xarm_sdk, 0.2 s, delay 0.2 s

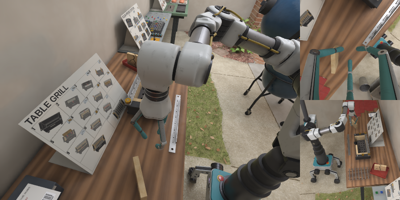R 515 175 1011, -2 -1 -100, -98 -19 2, 45, tips 0 -29 199, 25 14 199, -25 15 199. Base. Camera 447 443 1462, 22 -68 -70, -94 -34 3
arm.set_servo_cartesian([515.2, 174.6, 1010.8, 179.1, -0.3, -79.1])
arm.set_gripper_position(219)
arm.move_thumb(0.0, -29.0, 199.2)
arm.move_index(25.1, 14.3, 199.3)
arm.move_middle(-25.2, 14.5, 199.3)
base.move(0.0, 0.0, 0.0)

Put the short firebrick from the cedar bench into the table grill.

arm.set_servo_cartesian([516.6, 274.5, 976.9, 179.8, 0.3, -55.0])
arm.set_gripper_position(220)
arm.move_thumb(0.0, -29.1, 199.3)
arm.move_index(24.8, 14.0, 199.7)
arm.move_middle(-24.7, 14.0, 199.8)
base.move(0.0, 0.1, 0.0)
